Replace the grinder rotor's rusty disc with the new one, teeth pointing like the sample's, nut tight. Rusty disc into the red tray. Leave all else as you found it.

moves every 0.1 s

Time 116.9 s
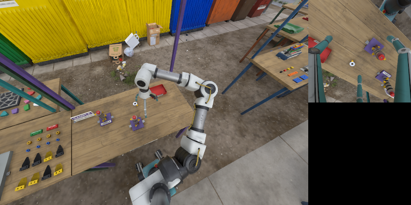C559 R485675347500600500413500450175t500404700i583548700m417548700e572616336

R500499498
R497499496t500506500i495497500m505497500
R492500494t500512500i490494500m510494500
R486502491t500511500i490494500m510494500
R482504488t500511500i491495500m509495500
R480506487t500511500i490495500m510495500
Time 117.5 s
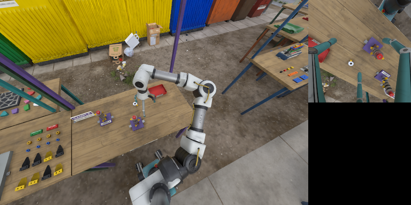C559 R482676345500600500413500450150t500419700i571541700m429541700e569615337

R480508486t500511500i491495500m509495500
R481509486t500511500i491495500m509495500
R481510487t500511500i491494500m509494500
R481510487t500511500i491494500m509494500
R481511487t500511500i490494500m510494500
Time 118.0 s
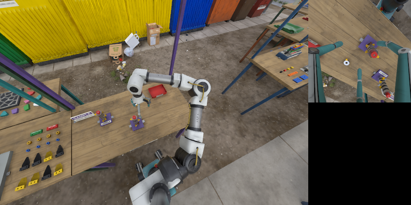C559 R474680340500600500413500450113t500438700i555531700m445531700e562615338

R481511487t500511500i490495500m510495500
R481511487t500511500i490495500m510495500
R481511487t500512500i490494500m510494500
R482511487t500512500i490494500m510494500
R482511487t500511500i490494500m510494500
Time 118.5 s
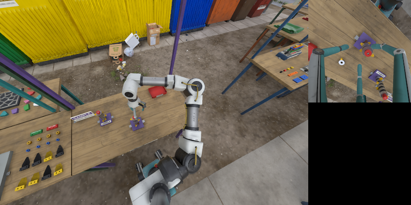C559 R467685335500600500413500450075t500458700i539522700m461522700e555615339

R481511487t500505500i495497500m505497500e485498501
R482510488t500503500i495497500m505497500e484499501
R483508489t500505499i495497499m505497499
R487505491t500510498i489493498m511493498
R492503494t500499500i500500499m500500499
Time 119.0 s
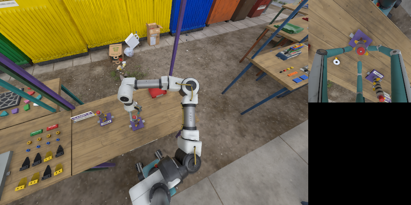C559 R460689331500600500413500450050t500469699i527516699m473516699e548614340

Ri503502501m497502501
Ri505503501m495503501
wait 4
R500498498
hold
hold
hold
R499500498t500501500
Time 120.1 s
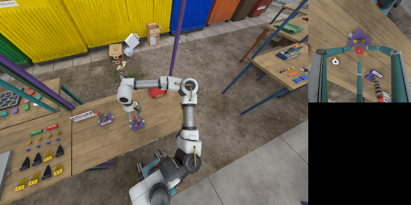C559 R459689331500600500413500450058t500465700i531517699m469517699e548614340

R499506498500496500500t500505500i496498500m504498500
R500513498500492500500
R500518499500489500500t500505500i496498500m504498500
R500519499500489500500t500505500i496498500m504498500
R500514499500492500500t500505500i496498500m504498500
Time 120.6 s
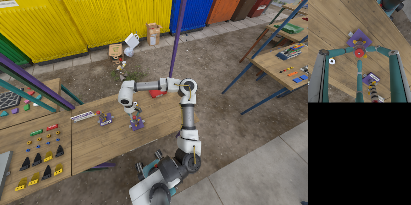C559 R459695331500600499419500441043t500473700i525514699m475514699e548617341

Rt500505500i496498500m504498500
Rt500505500i496497500m504497500
Rt500505500i496497500m504497500
Rt500505500i496498500m504498500
Rt500505500i496498500m504498500
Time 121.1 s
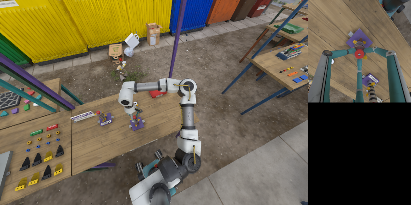C559 R460696331500600500421500439028t500481700i518510699m482511699e548618342

Rt500500499i496498500m504498500
Rt500499500i496498500m500499500
R499499498501498500500i496498500
R499499498501495500500t500506499i495497498m507496498
R500499499500493500500t500514496i485491494m517491494
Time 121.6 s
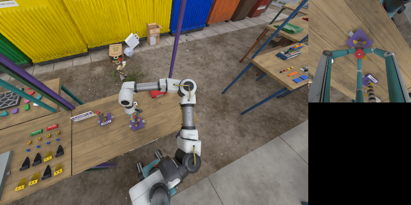C559 R459696331500600500423500437025t500481700i515509699m483509699e547618342

R500499499500493500500t500516494i481489492m521489492
R500499499500493500500
R499499498500493500500t500514495i482488492m519489493
R499499498500493500500i482487492
R499498498500493500500t500515495i482486492m521488492
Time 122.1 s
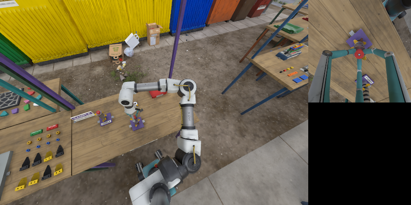C559 R459697331500600500429500429023t500482699i513510699m483508699e547619342

R499498499500493500500t500518494i480485490m524488490
R499498499500492500500t500520493i477483489m527487489
R499498499500492500500t500521492i477482488m528487488
R499498499501492500500t500521493i477481489
R499498499501493500500i478480489m529488488
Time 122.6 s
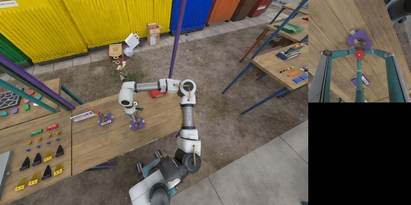C559 R459697331500600500437500422022t500482698i512511698m483508699e547620342

R499498499501493500500
R499498499500492500500i479478489
R499498499500492500500
R499498499500492500500i481477489m531490488
R498498499500492500500
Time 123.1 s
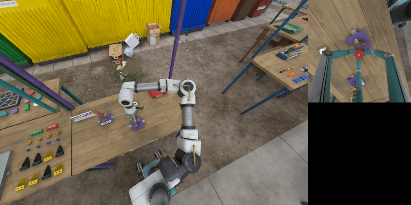C559 R460697330500600500445500417022t500482698i511511698m482506699e547621343

R498498499501492500500i482476489m532492488
R498498499501492500500
R498498499501492500500i483474489m532493488
R498498499500492500500
R498498499500492500500
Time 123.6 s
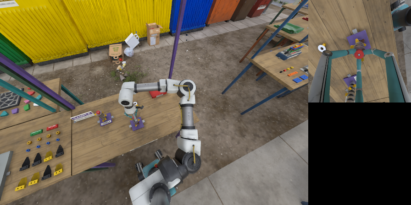C559 R459697330500600500453500412022t500482699i512510698m483507699e547621343

R499498499500491500500
R499498499500487500500
R499498499500482500500
R500499498500478500500
R501499497500478500500i474483488m521485490
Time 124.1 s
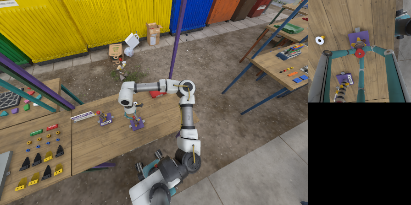C559 R459696331500600500473500404023t500482699i520503699m492513698e548622343

R502498497500484500500i472486488m518483491
hold
Ri471485488m518483491
R501499498i471484487m519482490
hold
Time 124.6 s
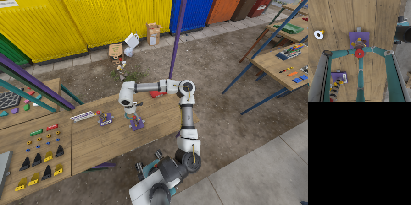C559 R459696331500600500484499401023t500482699i518505699m489512699e548623344

Ri470485487m519481490
Rt500511497i485492495m510490496
R501499498501502499500t500501500i500499500m501500500e501497499
R501499498501510499500t500499500i501500500m500501500e501494498
R501499498500524500500t500499500i502500500m500501500
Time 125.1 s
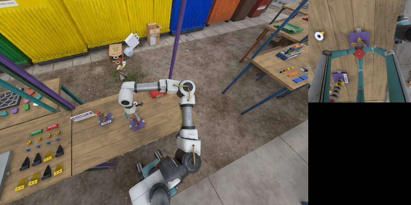C559 R460696331500600500478500402027t500479699i519506699m487513699e548622343

R501499498500532500500t500498500i502501500m499501500
R500499499500531500500t500498500i502501500m498500500
R500499499500523500500t500495500i504504500m492501500
R499499499i503505500m490500499
R499499499500506500500t500498500i501504500m494500500
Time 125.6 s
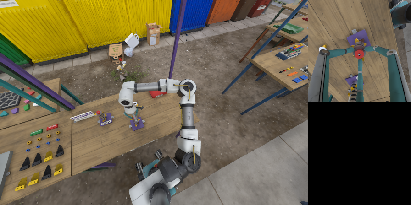C559 R460696331500600500447500415040t500474699i523511699m478514699e548621343

Ri500502500m498499500
Ri500501500
Ri500501500
Rt500502500i497499500m502498500
R500499498500499500500t500505500i495498500m504497500
R500499498500497500500
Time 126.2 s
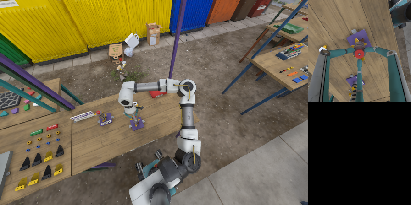C559 R459696331500600500446500416034t500476699i520511699m479512699e547621343

R500499498500496500500t500504500i496498500m504498500
R500499499500495500500t500504500i496498500m504498500
R500499499500494500500t500505500i496498500m504498500
R499499499500490500500t500499500i500499500m504498500
R499499498501476500500t500503499i495497498m504498499
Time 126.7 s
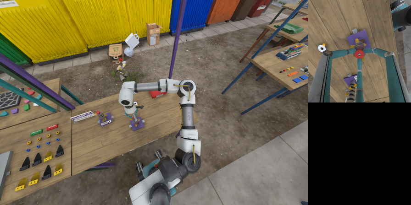C559 R459696331500600500453499412026t500480700i517510700m483510700e548621343

R499499498501460500500t500509497i489493496m510494496
R500499498500444500500t500511496i487492495m512494495
R500498499500433500500e501512504
R499498499500427500500t500511497i488492496m512494496
R499498498501424500500
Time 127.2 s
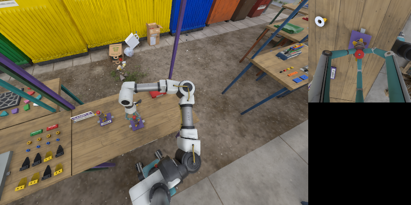C559 R460696331500600500525500403024t500481699i515510699m484509699e547625344

R499498498500424500500
R499499498500423500500i486491495m513493495e501513504
R499498498500423500500t500512496i485490494m515492494
R499498498500423500500t500513496i483489493m517491494
R499498498500423500500e501510504
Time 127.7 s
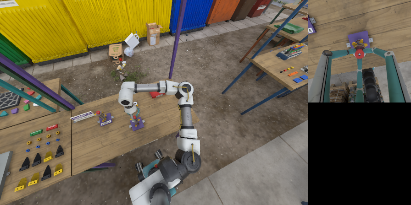C559 R460696330500600500597500476023t500482699i516509699m485509699e547630345

R500498498500423500500
R500498498500423500500m516490494
R500499498500423500500
R500499498500423500500e501512503
R500498498500423500500
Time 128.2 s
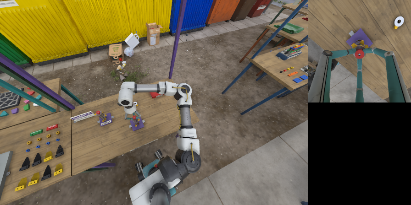C559 R460696330500600500567500574023t500482699i515509699m485509699e546634346

R500498498500423500500
R500498498500423500500e502510502
R500499498500423500500
R500498498500423500500
R500499498500422500500e502510502
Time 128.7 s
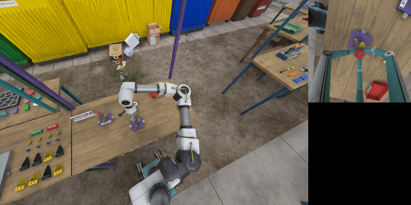C559 R460696331500600500467500594023t500482699i515509699m484509699e545638347

R500498498500423500500t500510497i486490495m515492495
R500499498500429500500t500508498i489492496m512494496
R500499498500438500500
R500499499500457500500
hold
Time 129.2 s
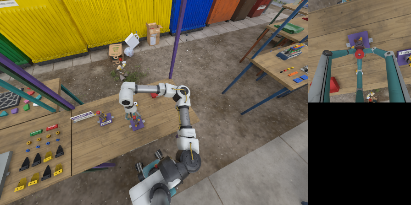C559 R460696330499600500404499529024t500482699i515509699m484509699e545641348

hold
hold
hold
hold
R500499498500501499500t500504499i494496498m506497498
R500499498500503499500t500501500i499500500m500500501
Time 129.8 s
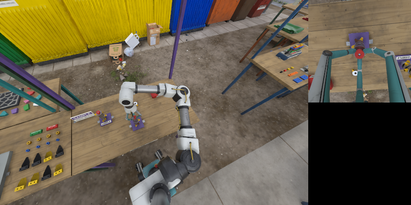C559 R460696330500600500402500522024t500481699i516510699m484510699e545641348

R500499498500506500500t500499500i501500500m499500500e502496499
R499499499500510500500t500498500i501500500m499500500
R500499499501524500500t500498500i502501500m499501500
R500499499500540500500t500497500i502501500m498501500
R499499499500556500500t500498500i502501500
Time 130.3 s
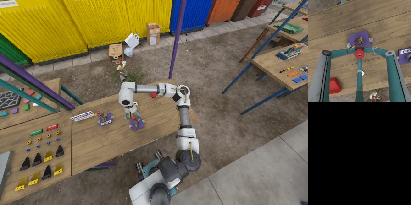C559 R460696331500600500410500544030t500478699i519511700m482511700e545640348

R499498498500566500500i502501500m498501500
R499498498500572500500t500499500m498501500e504493499
R499499498500574500500
R500499498500575500500t500499500i501500500
R500499499500576500500
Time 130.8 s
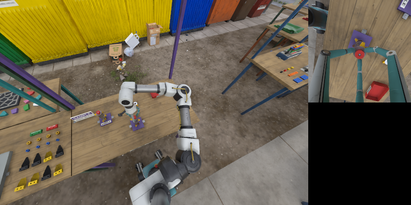C559 R460695330500600500486500599035t500476699i521512700m479512700e546637347

R500499498500576500500e503492498
R500499498500576500500
R500498499500576500500
R500499499500576500500e503490498
R499499499500576500500
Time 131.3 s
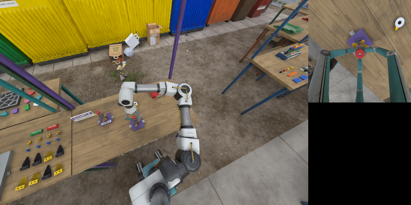C559 R459696331500600500580500560036t500476699i521512700m479512700e546634347

R499499499500576500500
R500498498500576500500
R500499498500576500500e503487496
R500499499500576499500
R499499499500576499500
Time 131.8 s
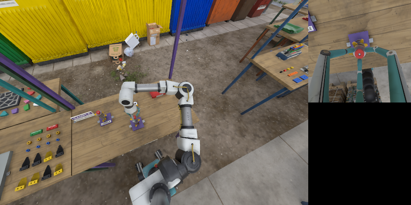C559 R460696331500600500591500459036t500476699i521512700m479512700e547629345

R499499498500576500500
R499499498500576500500
R500499498500576500500e504488496
R500498499500576500500
R500499499500576499500
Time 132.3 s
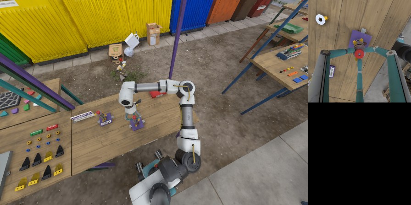C559 R460696331500600500509500400036t500476699i521512700m479512700e548624344

R499499499500575500500
R499499498500570500500
R500499498500562500500e502488495
R500499498500543500500
hold
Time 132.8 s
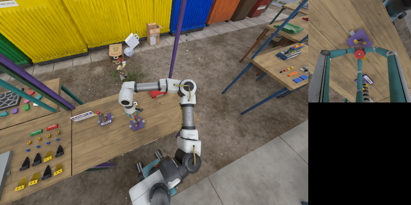C559 R460696331500600500426500433036t500476699i521512700m479512700e548619342

hold
hold
hold
hold
R500499499500499500500t500504500i495497500m504497500
R500499499500497500500
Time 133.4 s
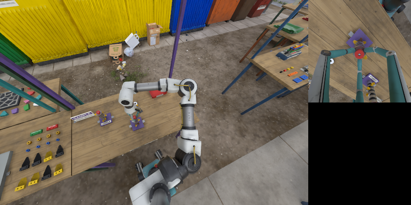C559 R460696331500600500421500438030t500479699i518510700m481511700e548618342

R499499499500496500500t500504500i495497500m505497500
R499499499500495500500t500504500i495497500m505497500
R499499498500494500500t500501500i498499499m502499499
R499499498500490500500t500505498i492495497m508496497
R500499499501477500500t500511496i486492494m514492494
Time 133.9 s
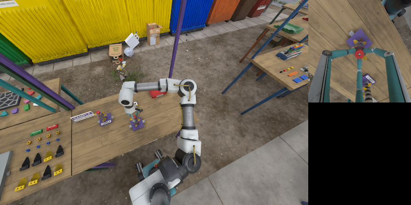C559 R460696331500600500428500431025t500480699i516509700m483509699e548619342

R500499499501461500500t500514495i482490493m518491493
R499498499500445500500t500513496
R499498499500434500500i483488493
R499498499500428500500t500510498i486489495m516494495e500514505
R499498498501426500500t500507498i489491495m513496496
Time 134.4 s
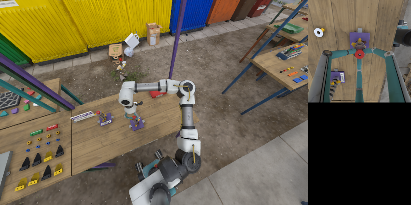C559 R460696331500600499500499400024t500482699i515509699m484508699e548624344

R499498498501425500500t500508498i488490495m514495496
R499498498501424500500
R500498499500424500500e501513504
R500498499500424500500t500509497i486491495
R500498499500425500500m514494495
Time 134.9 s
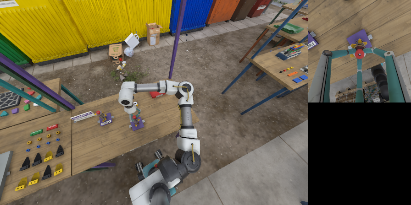C559 R459696331500600500587500451024t500481699i515509699m484509699e547629345

R500498498500425500500t500510497i486490495m515494495
R500498498500424500500e501509503
R500498498501424500500
R499498498500424500500
R500498499500424500500
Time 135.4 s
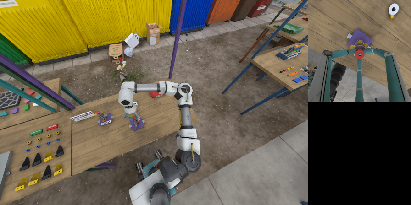C559 R460696331500600500585500552024t500481699i515509700m484509699e546632346

R500498499500424500500
R500498499500424500500e501509502
R500498499500425500500
R499498499500425500500
R499498499500424500500m515496495
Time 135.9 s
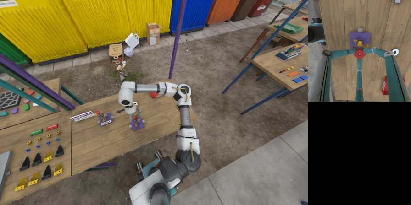C559 R460696331500600500497500600024t500481699i515509700m484508699e546636347

R499498499500424500500e501510502
R500498499500424500500i486489494m516495495
R499498498500425500500t500512496i484488493m518494494
R499498498500430500500t500513496i483488493
R499498498500439500500e500506501
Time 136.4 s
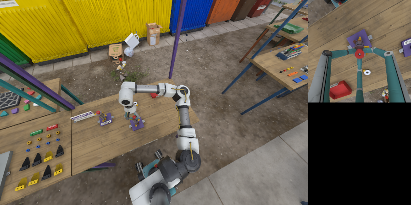C559 R460696331500600500413500549023t500481699i516508700m485509699e545640348

R499498498500458500500
hold
hold
hold
hold
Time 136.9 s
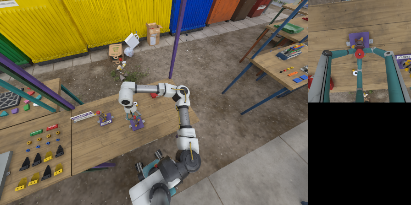C559 R459696331500600500403500523023t500481699i516508700m485509699e544641348

hold
R500498498500501500500t500506498i491494497m509496497
R500498498500503500500t500501500i500500501m500500501
R500498498500506500500t500499500i501500500m499501500
R499499499501510500500t500499500i501501500m499501500
R499499499501524500500t500498500i502501499m499501499
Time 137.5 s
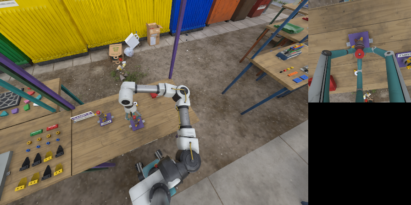C559 R459696331500600500405500530028t500479699i518509700m483510700e545641348

R499499499500539500500t500498500m498501500
R500499498500555500500t500497500i502501500m498501500e504494499
R500499499500565500500t500498500i503502500m497501500
R500499499500571500500m498501500
R500499498500574500500
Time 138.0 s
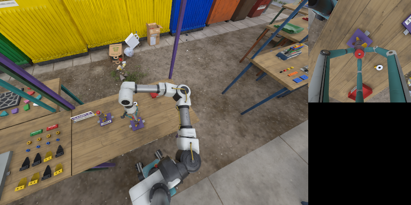C559 R459696331500600500456500590035t500476699i521512700m479512700e545638348

R500499498500575500500i500501500e503491498
R500498498500575500500
R500498499500575500500
R499499499500575500500
R499500499500576500500e504491498
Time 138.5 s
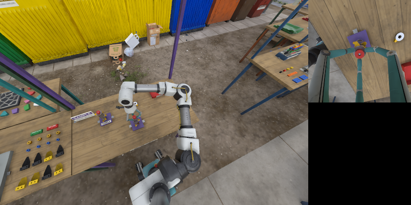C559 R459696331500600500556500583035t500476699i521512700m479512700e546636347

R499499498500576500500
R500498498500575500500
R500499498500575500500
R500499499500575500500e504491497
R500499499500575500500
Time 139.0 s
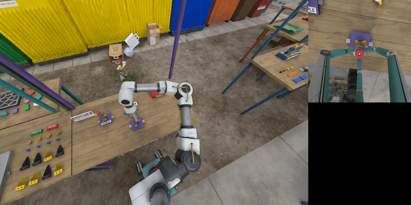C559 R459696331500600500600500492035t500476699i521512700m479512700e547631346

R500499498501575500500
R500498499500575500500
R499498498500576500500e502487496
R499499499500576500500
R499499499500575499500
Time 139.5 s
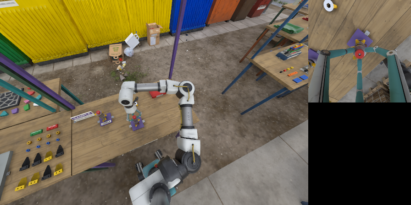C559 R459696331500600500542500409035t500476699i521512700m479512700e547626345

R499499498500575500500
R500499498500575500500
R500499499500574500500e503487495
R500499499500570500500
R500499499500561500500
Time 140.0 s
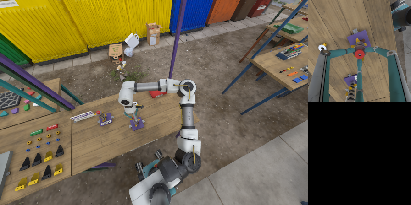C559 R460696331500600500444500417035t500476699i521512700m479512700e548621343

R499499498500542500500
hold
R499499498500509500500
hold
R500499499
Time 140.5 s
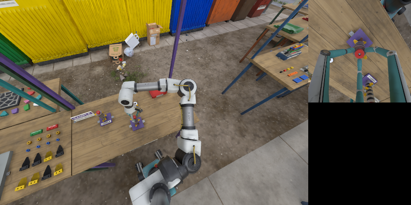C559 R459696331500600500423500436035t500476699i521512700m479512700e548619342

hold
R500499499500499500500t500504500i496497500m505497500
R500499499500498500500
R499499498500496500500t500504500i495497500m505497500
R500499498500496500500t500504501i495498500m501500500
R500499498500495500500i499500500
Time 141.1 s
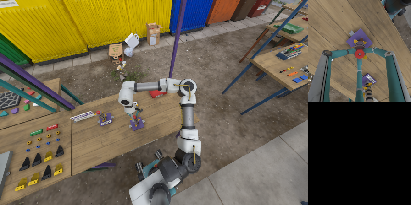C559 R459696331500600500426500433026t500480700i517510700m483510700e548619342

R500499499500493500500t500502499i495497498m506497498
R499499498500484500500t500507496i489493495m514492495
R499499498500469500500t500512495i483489493m520489492
R500498498501453500500t500513496m520491493
R500498499501439500500e501511504
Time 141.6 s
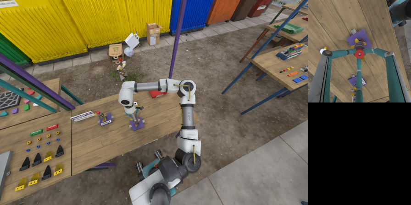C559 R460696331500600500449500414023t500482699i515509699m484507699e548621343

R500498498501431500500
R500498498500427500500i483489493m520492493
R500498498500426500500
R500498499500425500500e501512504
R500498499501425500500
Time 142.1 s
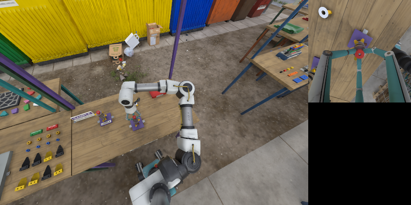C559 R460696331500600500544500410023t500482699i515509699m484508699e547626344

R500498499501425500500
R500498499501425500500i484488493m520493493
R500498499500425500500
R500498499500425500500e500511504
R500498499500425500500
